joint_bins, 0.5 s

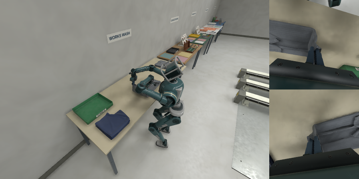R joints 98 24 -87 78 -87 97 -106, 538 -115 170, 4 -2 -100, -34 -94 1, 3. L joints 112 10 -94 116 -84 80 86, 333 -48 170, 23 -8 -97, 34 94 1, 5. Torso joints 321. Base. Camera 98 1118 1110, 26 -74 -62, -95 -31 -2

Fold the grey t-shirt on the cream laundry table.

128 128 128 128 128 128 128 0 128 128 128 128 128 128 128 7 128 112 85 128
